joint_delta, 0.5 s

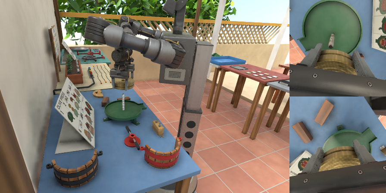R joints 108 -2 -103 117 -68 10 122, 371 12 1045, -1 2 -100, -100 5 1, 70. L joints 109 24 -107 137 -70 5 108, 377 159 1045, 1 -3 -100, 100 -4 1, 72. Torso joints 807. Base. Camera 104 1143 1471, 10 -90 -43, -99 -14 5

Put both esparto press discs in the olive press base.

R476398510420506476548499 L488602468549507465420497 B500500500
